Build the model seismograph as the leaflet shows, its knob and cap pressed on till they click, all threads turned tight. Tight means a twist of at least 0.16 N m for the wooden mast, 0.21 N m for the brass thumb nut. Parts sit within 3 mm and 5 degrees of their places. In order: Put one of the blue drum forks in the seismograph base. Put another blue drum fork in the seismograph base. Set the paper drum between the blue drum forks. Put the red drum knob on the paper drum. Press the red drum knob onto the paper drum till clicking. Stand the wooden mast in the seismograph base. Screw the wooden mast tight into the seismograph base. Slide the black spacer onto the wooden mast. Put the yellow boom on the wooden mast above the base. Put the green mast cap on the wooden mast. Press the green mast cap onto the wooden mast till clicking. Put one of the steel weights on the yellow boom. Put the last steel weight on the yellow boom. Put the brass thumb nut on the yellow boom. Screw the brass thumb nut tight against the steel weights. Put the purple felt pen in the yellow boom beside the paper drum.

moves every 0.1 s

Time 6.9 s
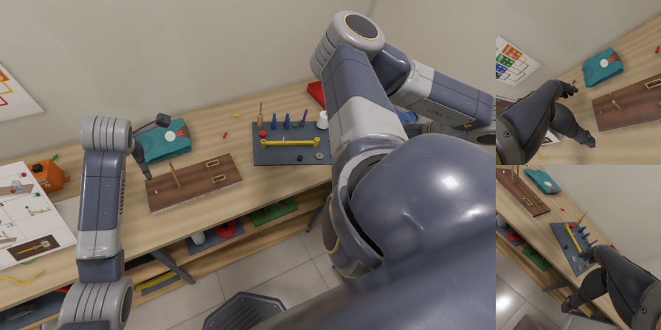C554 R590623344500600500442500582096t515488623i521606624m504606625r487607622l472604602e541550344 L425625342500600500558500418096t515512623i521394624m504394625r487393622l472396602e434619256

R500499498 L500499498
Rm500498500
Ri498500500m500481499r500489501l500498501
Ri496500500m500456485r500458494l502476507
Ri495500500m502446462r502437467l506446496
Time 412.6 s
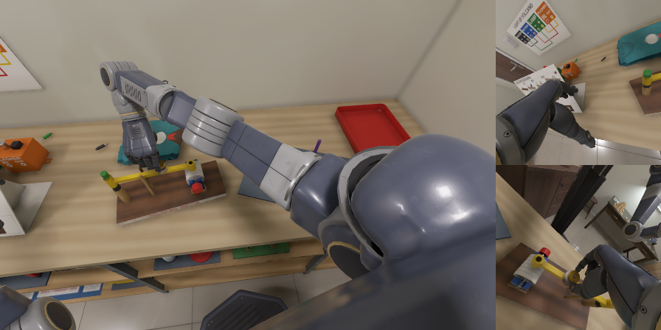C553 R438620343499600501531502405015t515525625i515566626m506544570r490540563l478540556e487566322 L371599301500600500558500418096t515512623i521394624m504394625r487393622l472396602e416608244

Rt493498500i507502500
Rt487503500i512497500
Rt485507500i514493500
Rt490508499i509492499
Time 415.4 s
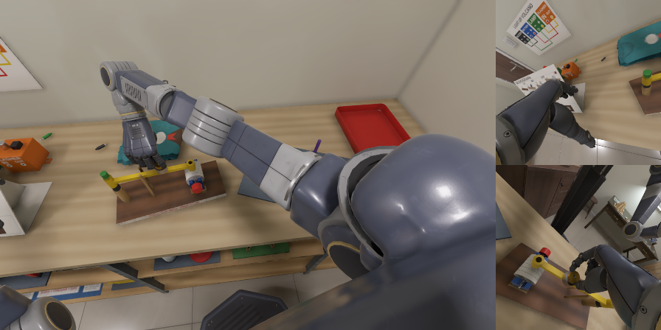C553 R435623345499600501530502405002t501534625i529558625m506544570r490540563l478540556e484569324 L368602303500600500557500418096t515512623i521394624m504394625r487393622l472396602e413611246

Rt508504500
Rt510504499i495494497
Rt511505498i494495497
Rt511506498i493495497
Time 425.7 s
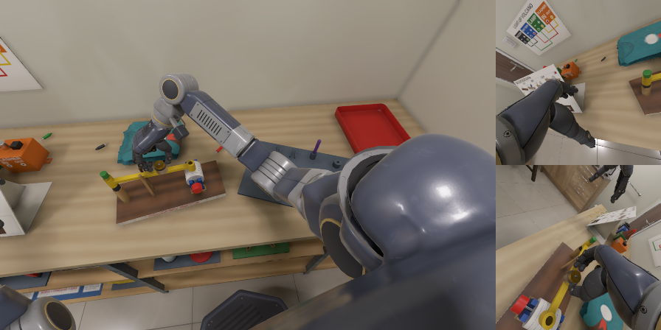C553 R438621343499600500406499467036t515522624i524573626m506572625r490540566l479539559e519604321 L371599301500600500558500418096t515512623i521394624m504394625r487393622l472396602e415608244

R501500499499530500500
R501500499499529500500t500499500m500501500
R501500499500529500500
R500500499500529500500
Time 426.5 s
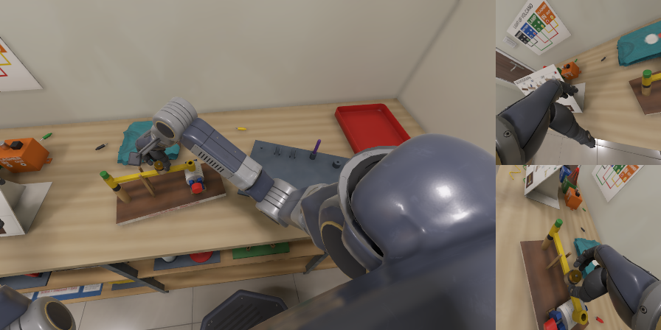C553 R438621343498600500415498552038t515520624i524574626m506573626r490540566l478539560e522614309 L370599301500600500558500418096t515512623i521394624m504394625r487393622l472396602e415608244

R501500499500521500500
R501500499500517500500
R500500499500512500500
R500500499500508500500
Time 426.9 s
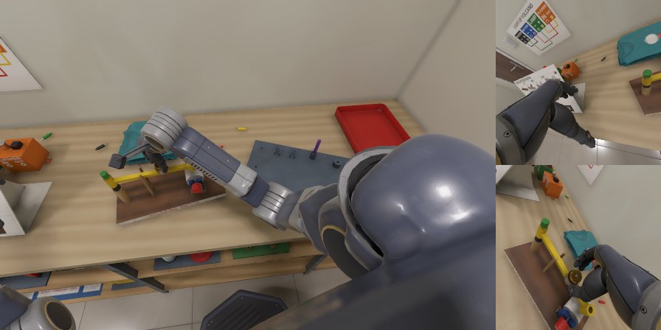C553 R438621343498600500429498571038t515520624i524574626m506573626r490540566l478539560e519615307 L370599301500600500558500418096t515512623i521394624m504394625r487393622l472396602e415608244

hold
hold
R501499500t500505500i500495500m500495500
Ri500494500
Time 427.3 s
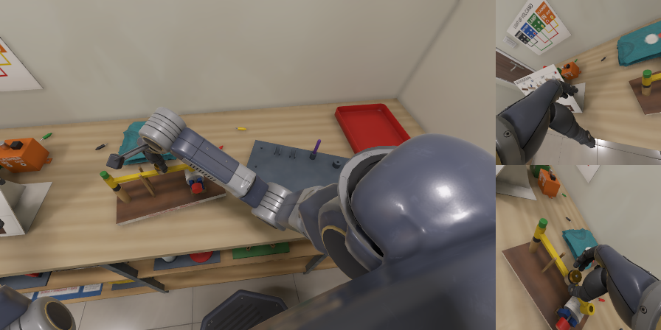C553 R438621343498600500431498572033t515523624i524571626m506571626r490540566l478539560e519615307 L370599301500600500558500418096t515512623i521394624m504394625r487393622l472396602e415608244

Rt500505500i500493500m500494500
Rt500505500i500493500m500494500
Rt500504500i500493500m500494500
Rt500505500i500493500m500494500
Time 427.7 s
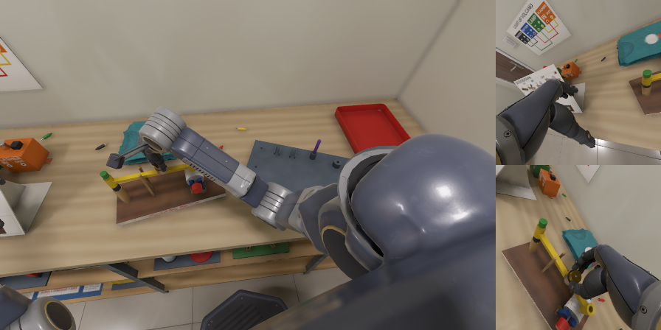C553 R438621343498600500431498572022t515527625i524564626m507564626r490540566l478539560e519615307 L370599301500600500558500418096t515512623i521394624m504394625r487393622l472396602e415608244

Rt500501499i500497499m500499499
Rt501514496i499492497m499494497r500500499l501500499
Rt503527491i498487495m499489495r500500497l501500497
Rt504534486i497482493m499484493
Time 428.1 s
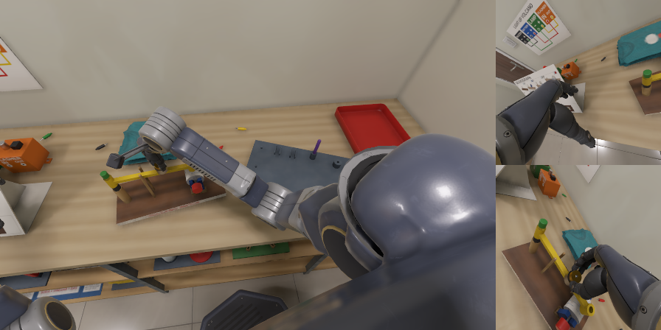C553 R438621343498600500431498572020t515528624i525562626m506564625r490540564l479539558e519615307 L371599301500600500558500418096t515512623i521394624m504394625r487393622l472396602e416608244

Rr500500497l501500497
Rt504533486m500483492r500500497
Rm500482492l500500498
Rr500500497l500500498
hold
R501500499500501500500t505533486r500501497l500501498
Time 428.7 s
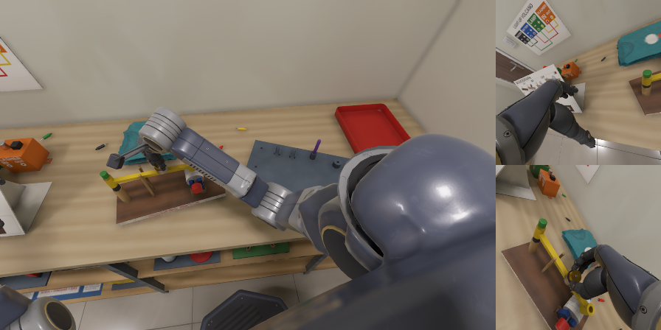C553 R438621343498600501431498572019t515529624i525562625m507564626r490540559l479539554e519615307 L370599301500600500558500418096t515512623i521394624m504394625r487393622l472396602e415608244

R501500499500507500500e498498503
R501500499499513500500
R501500499499515500500i496482493r500501499l500501498
R501500499500516499500
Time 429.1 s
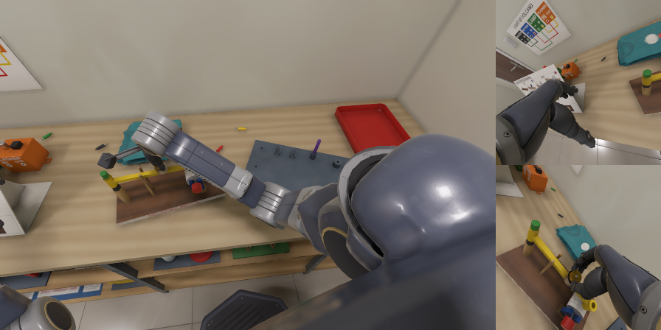C553 R435624346498600501444498583019t512529624i525561625m508564626r490541557l478541552e515617309 L368602304500600500557500418096t515512623i521394624m504394625r487393622l472396602e413611246

R502500500500515499500
R502500500499513500500t511533486m497481490r500501499
R502500500499508500500
hold
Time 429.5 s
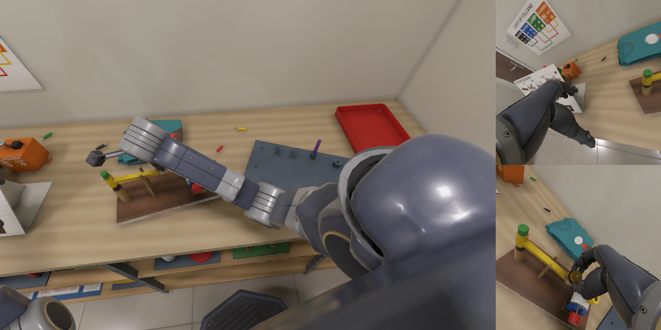C553 R435624346498600501460498592018t509530624i525560625m505565626r490542556l478541551e512617308 L368602304500600500557500418096t515512623i521394624m504394625r487393622l472396602e413611246

Rt514533486m500480490r499501499
R502499500
R502499500500502500500
R501499500500507500500
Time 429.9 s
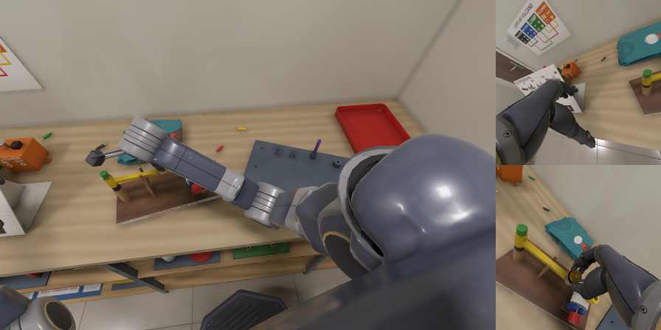C553 R436624346498600501461498592018t511530624i526561625m505565626r489543556l478541551e512617308 L368602304500600500557500418096t515512623i521394624m504394625r487393622l472396602e413611246

R501499499500513500500t514533486i495483493
R502500500500515500500
R502500500500514500500
R502499500500509500500t516534485
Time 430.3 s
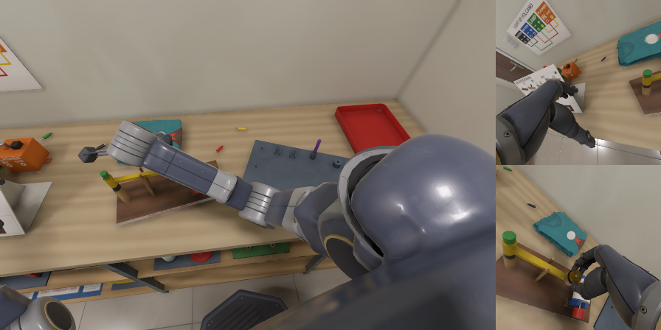C553 R436624346498600502479498598018t511529624i524561625m505563626r489543556l478541551e508615308 L368602304500600500557500418096t515512623i521394624m504394625r487393622l472396602e413611246

hold
hold
hold
R500500499
Rt507518495i498490497m500491496
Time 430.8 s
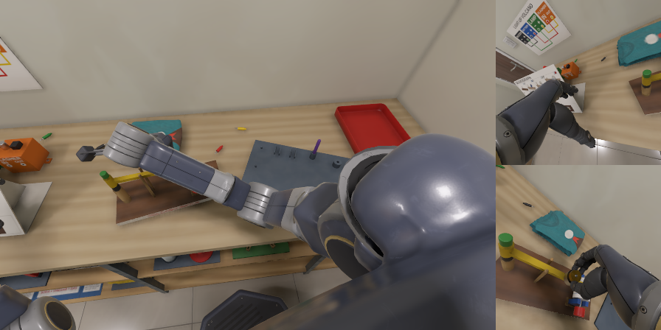C553 R436624346498600502482498598018t513529624i524562626m505563626r489543556l478541551e507615308 L368602304500600500557500418096t515512623i521394624m504394625r487393622l472396602e412611246

Rt499500500i500499500m500499500
Rt500498500i500501500m500502500
Rt501497500i500503500m500503500
Rt502497500i500504500m500504500
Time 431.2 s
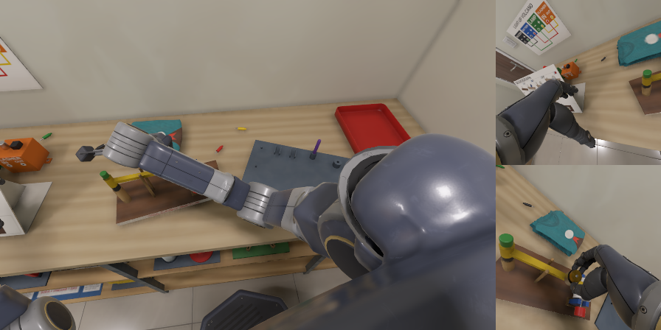C553 R435624346498600502482498598024t512526624i525564626m505565626r489543556l478541551e507615308 L368602304500600500557500418096t515512623i521394624m504394625r487393622l472396602e413611246

Rt502494500i500509500m500507500r500499502l500499501
Rt502494500i499509500m501507500r501497503l501497503
Ri499506500r500498506l501498505
Rr500499504
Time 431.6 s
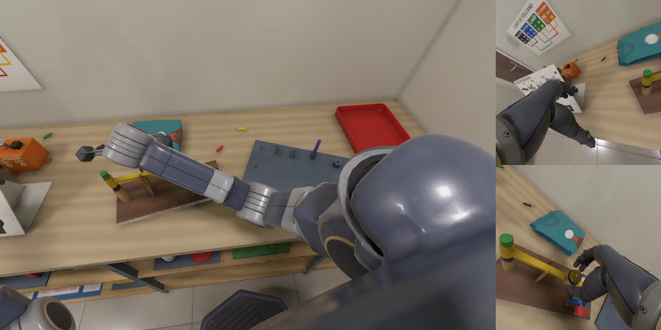C553 R435624346498600502482498598038t514520624i524574626m506573626r490540561l478539555e507615308 L368602304500600500557500418096t515512623i521394624m504394625r487393622l472396602e413611246

Rt501500500r500500503
Rr500500502l500500502
Rr500500502
Rr500500502l501500502
Rr500500502l501500502
Rr500500502
R501499500500497500500l500500501
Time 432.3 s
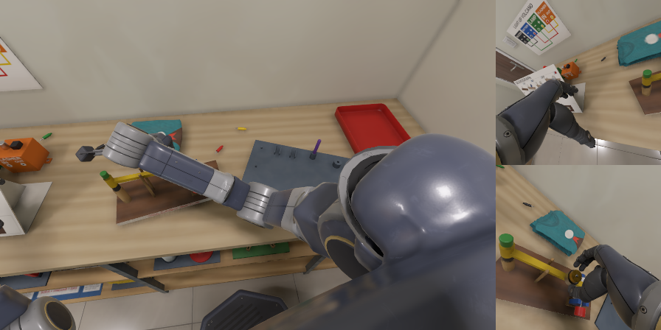C553 R435624346498600502482498598038t515520624i524574626m506573626r490540565l479539559e507615308 L368602304500600500557500418096t515512623i521394624m504394625r487393622l472396602e413611246

R501499500500492500500r500500501
R501499499500487500500
R502500499500483500500
R502500500500480500500
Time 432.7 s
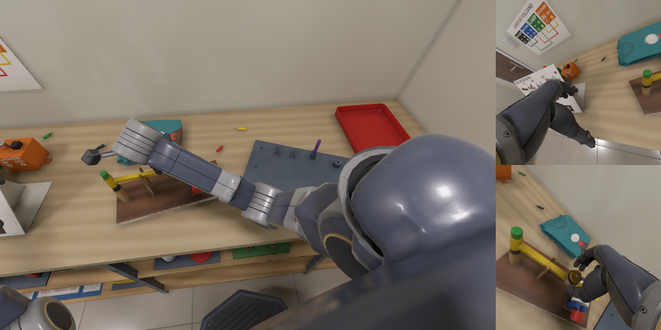C553 R436624346499600502464498593038t515520624i524574626m506573626r490540566l479539559e511616308 L368602304500600500557500418096t515512623i521394624m504394625r487393622l472396602e413611246

R501500500500479500500
R501499500500481500500
R502499500500484500500
R501500499500487501500
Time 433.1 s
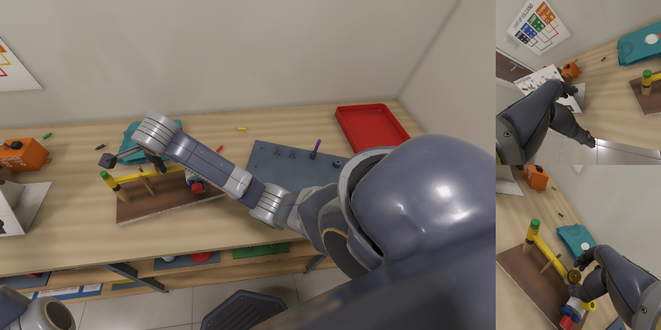C553 R436624346499600501439498579038t515520624i524574626m506573626r490540566l479539559e515618308 L368602304500600500557500418096t515512623i521394624m504394625r487393622l472396602e413611246

R501500499499491501500
R501499499499495500500
R501499500500498500500
hold
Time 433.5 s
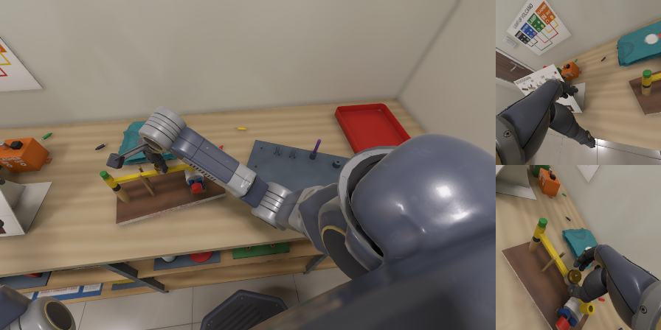C553 R436624346498600500431499573038t515520624i524574626m506573626r490540566l479539559e517618309 L368602304500600500557500418096t515512623i521394624m504394625r487393622l472396602e413611246

hold
R501499499
Rt500505500i500493499m500494499
hold
Ri500494500m500495500
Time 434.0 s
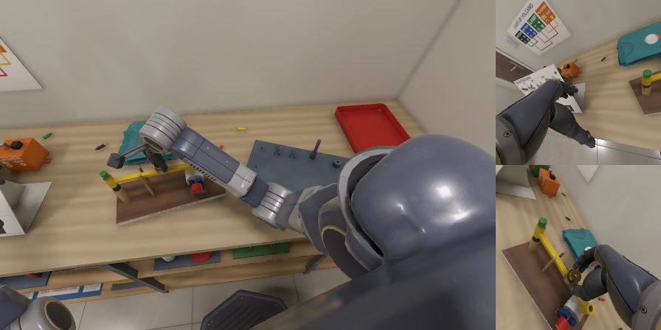C553 R436624346498600500432499573028t515524624i524567625m506568625r490540566l479539559e517618309 L368602304500600500557500418096t515512623i521394624m504394625r487393622l472396602e413611246

Rt500504500i500496500m501496500
Ri500496500m501496500
Rt500504500i500495500m500495500
Rt500501500i499500500m499500500
Rt501511497i499495498m499495498r500500499l500500499
Rt502524492i498489496m500489495r500500497l501501498
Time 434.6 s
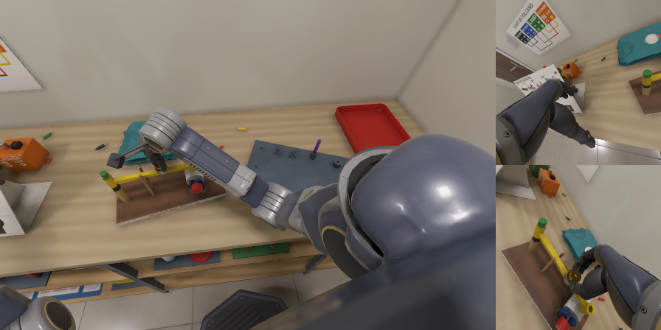C553 R436624346498600500432499573022t515528624i523565625m506564625r490540566l479539559e517618309 L368602303500600500557500418096t515512623i521394624m504394625r487393622l472396602e413611246

Rt503532487i498483494m500485493l501500497
Rr500500497l501501497
Rm499483492r500500497
Rr500500497l500500498
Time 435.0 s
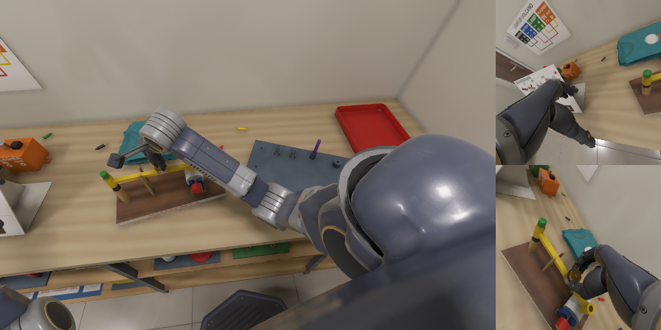C553 R436624346498600500432498573019t516530624i524563625m506564625r490540562l479540556e517618308 L368602304500600500557500418096t515512623i521394624m504394625r487393622l472396602e413611246

Rr500500497l500500498
hold
R501500499500503500500r500501497l500501498
R501500499500510500500
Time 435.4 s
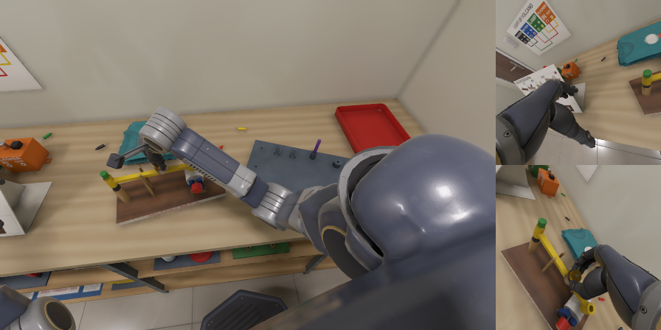C553 R436624346498600501433498574019t515530624i524563625m506564625r490540559l479540553e517618308 L368602304500600500557500418096t515512623i521394624m504394625r487393622l472396602e413611246

R501500499500515500500e494496502
R501500500500516500500r500501499l500501499
R502500500500515500500
R502499500499514499500
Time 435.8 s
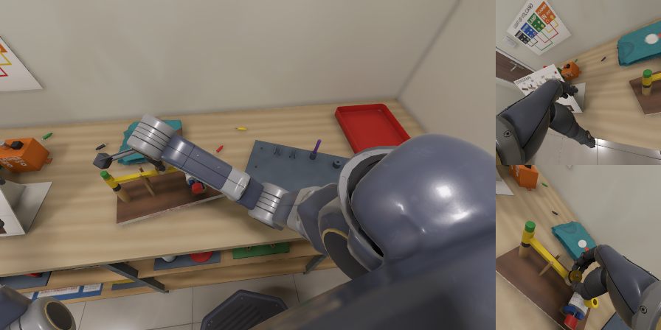C553 R438622343498600501451498587018t511530623i524562625m506565625r490541557l478541552e516614306 L370599301500600500558500418096t515512623i521394624m504394625r487393622l472396602e416608244

R502499501499511499500t509530488r499501499l500501499
R503500501500506500500
Rt512530488m499481491r500501499
hold
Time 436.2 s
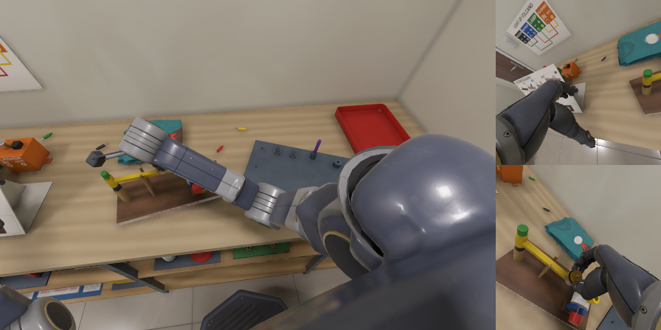C553 R438622343498600502460498591018t509530623i525561625m506565625r490542556l478542551e515614306 L371599301500600500558500418096t515512623i521394624m504394625r487393622l472396602e416608244

Rt513531487
R503499501499504499500
R503499501499511499500
R503500501500515500500t514531487
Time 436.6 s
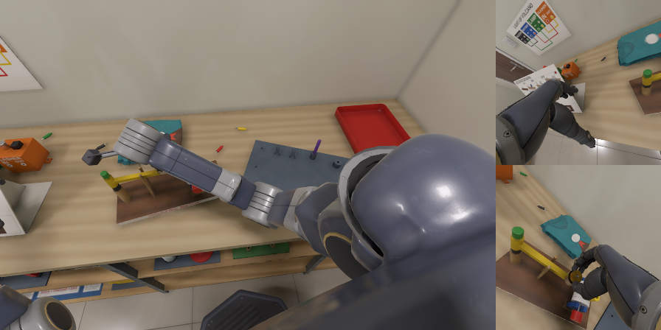C553 R438622343498600501469498595018t509530623i525561625m507565626r490543556l478542551e513613306 L371599301500600500558500418096t515512623i521394624m504394625r487393622l472396602e416608244

R503500500500515500500
R503499500500511500500
R501499499500505500500t515531487i496484494
hold
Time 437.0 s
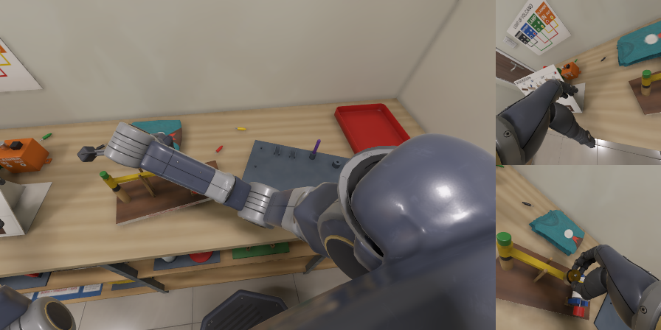C553 R438622343499600502481498598017t512530623i524562625m506562625r490543556l478542551e510612306 L370599301500600500558500418096t515512623i521394624m504394625r487393622l472396602e415608244

hold
Rt508516495i498491497m500492496
Rt499500500i501500500m500501500
Rt500499500i501501500m500502500
Rt500497500i500502500m500503500
Rt501497500i500503500m500504500
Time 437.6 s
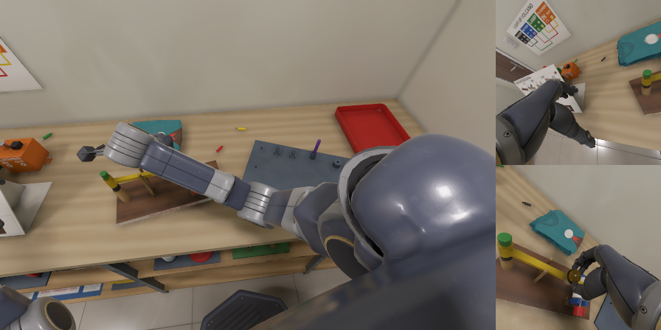C553 R438622343499600502481498598021t510528624i525565625m506564625r490543556l478542551e510612306 L370599301500600500558500418096t515512623i521394624m504394625r487393622l472396602e415608244

Rt502492500i500508500m500508500r500499502l500499501
Rt503493500i499507500m500508500r500497503l501497503
R501500500i499505500r500498506l501497504
Rt502498500r500499504l501499505
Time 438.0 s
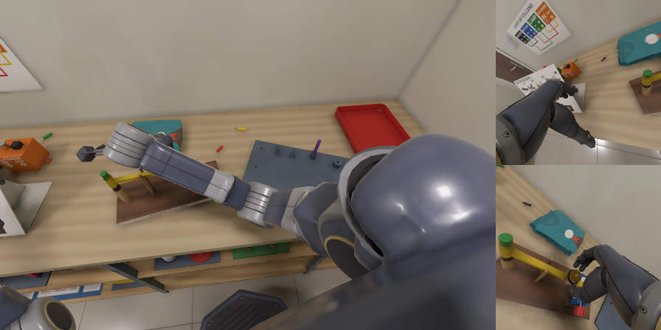C553 R438622343499600502481498598037t513520624i524572625m506573625r490540559l479540554e510612306 L371599301500600500558500418096t515512623i521394624m504394625r487393622l472396602e416608244

Rt502500501m501501500r500500503l500500503
Rr500500502l500500502
Rr500500502l500500502
Rr500500502
Rr500500502l500500502
Rr500500502
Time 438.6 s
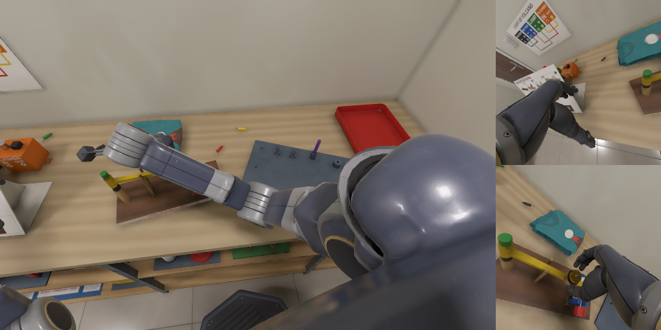C553 R438622343499600502481498598038t515520624i524573625m507574625r490540565l478539559e510612306 L371599301500600500558500418096t515512623i521394624m504394625r487393622l472396602e415608244

R501496499t500495500i500506500m500505500
R501489499
R501483499i500504500
R501480500
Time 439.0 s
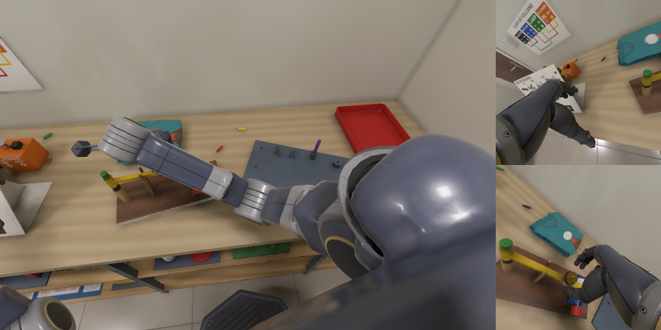C553 R438616343499600502481498598047t515516624i524578625m507578625r490540566l478539559e508610307 L370599301500600500558500418096t515512623i521394624m504394625r487393622l472396602e416608244

R501484500
hold
hold
hold
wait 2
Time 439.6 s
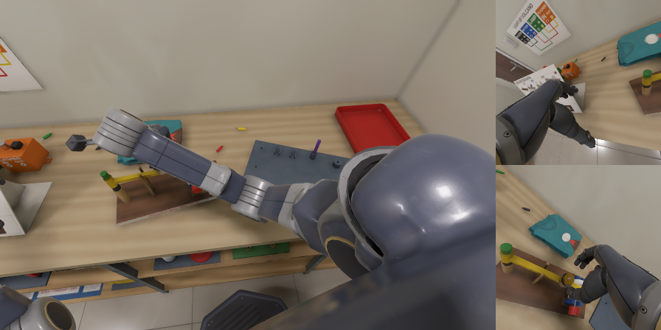C553 R438614343499600502481498598048t515516624i524578625m507579625r490540566l478539559e507609308 L371599301500600500558500418096t515512623i521394624m504394625r487393622l472396602e416608244

R502499501
R506500504499500499500
R510502509498499498500
R515504515498499498500e510500508
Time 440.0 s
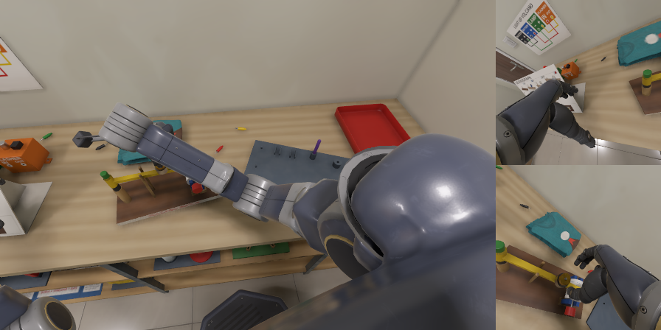C553 R441615347501600500480501598048t515516624i524578625m507579625r490540566l478539559e508609309 L371599301500600500558500418096t515512623i521394624m504394625r487393622l472396602e416608244

R520506519497498497500e514500510
R525506523496497497500e517500510
R531507526496497497500e520501510
R536508528496497496500e523502509
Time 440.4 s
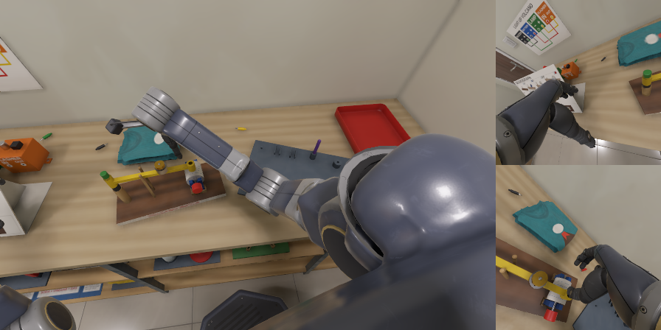C553 R453618357506600494477507597048t515516624i524578625m507579625r490540566l478539559e516609313 L371599301500600500558500418096t515512623i521394624m504394625r487393622l472396602e416608244

R540508529495496497500e525502509
R545508529494495498500e528502508
R550508529495495498500e530502506
R554508528495495499500e532502504
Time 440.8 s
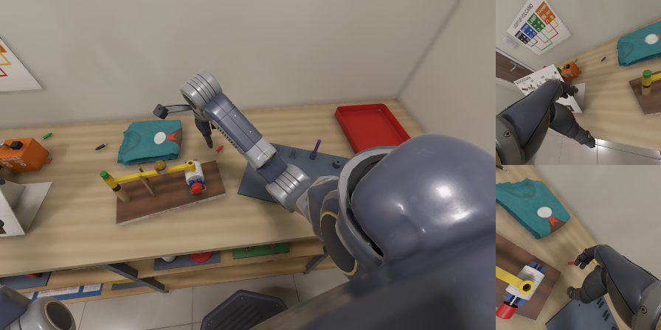C553 R473622370511598486470516594048t515516624i524578625m507579625r490540566l478539559e528610316 L371599301500600500558500418096t515512623i521394624m504394625r487393622l472396602e415608244

R558508526496495500500e534502502
R560507523497495500500e535502499
R561505519497495501500e534501496
R563504516498495503500e534502493
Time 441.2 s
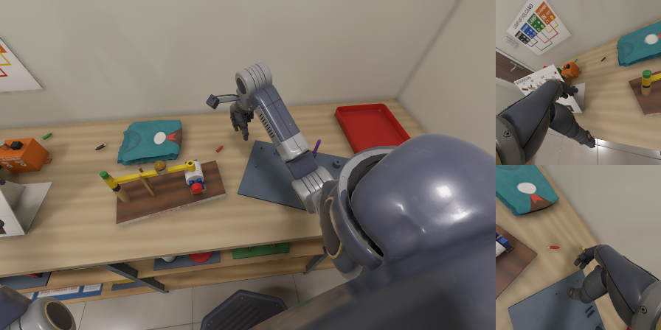C553 R500625380510598482462521590048t515516624i524578625m507579625r490540566l478539559e543611316 L370599301500600500558500418096t515512623i521394624m504394625r487393622l472396602e415608243

R563504512500495503500e533503490
R562503508501495503500e531503488
R560502505502496504500e529502486
R558501502503497504500e526501485
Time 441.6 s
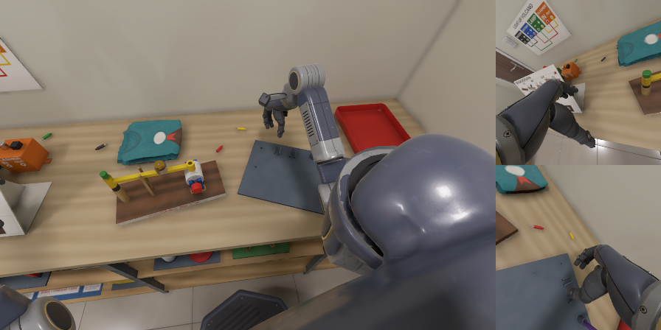C553 R525629386505599484455517588048t515516624i524578625m507579625r490540566l478539559e555616312 L368601303500600500557500418096t515512623i521394624m504394625r487393622l472396602e412611246

R554499499504497503500e523501484
R550499497505497503500e520501484
R546499495505498502500e518502484
R541498494505499502500e515502485
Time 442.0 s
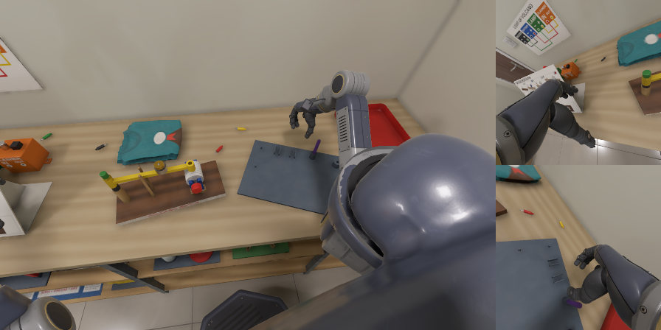C553 R549626384502600492451508587048t515516624i524578625m507579625r490540566l478539559e567614303 L370599301500600500558500418096t515512623i521394624m504394625r487393622l472396602e415608244

R536498493505499501500e512501486
R531498493505499501500e510501488
R524497494504500501500e508500490
R518498495503500500500e506500493
